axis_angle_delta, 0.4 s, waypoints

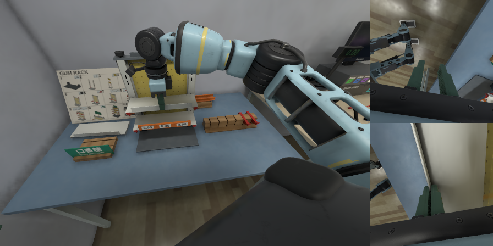R 598 -150 239, 1 -1 -100, 93 -35 1, 3. L 378 251 242, -8 -21 -97, 97 -22 -3, 28. Base. Head -29 43. Camera 209 -39 522, 64 -35 -69, -48 -88 0

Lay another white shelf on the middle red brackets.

right position: 0.0 0.0 -0.1; rotation: 0.93 0.36 0.08 0.3; gripper: 2.8
left position: 0.0 0.0 0.0
base: 0.1 0.0 0.0
head: 0.1 0.0
